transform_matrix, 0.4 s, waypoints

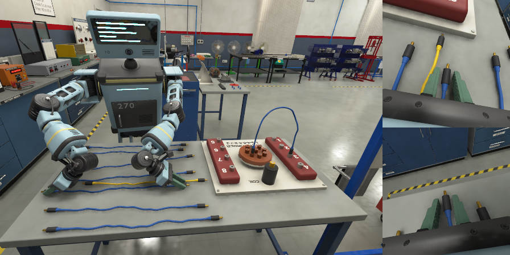R 549 -357 17, -13 -78 -61, -99 17 0, 26. L 638 177 16, 13 77 -63, 99 -17 0, 26. Base. Camera 1269 29 604, -86 25 -44, 26 96 3
right matrix: -0.102 -0.986 -0.130 0.549 -0.604 0.165 -0.780 -0.357 0.790 -0.001 -0.613 0.017; gripper: 0.026
left matrix: 0.105 0.985 0.133 0.638 0.619 -0.170 0.767 0.177 0.778 0.002 -0.628 0.016; gripper: 0.026
base: 0.000 0.000 0.000

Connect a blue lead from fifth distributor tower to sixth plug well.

right matrix: -0.102 -0.986 -0.129 0.548 -0.604 0.165 -0.779 -0.357 0.790 -0.001 -0.613 0.017; gripper: 0.000
left matrix: 0.106 0.985 0.134 0.638 0.619 -0.171 0.766 0.177 0.778 0.001 -0.628 0.015; gripper: 0.000
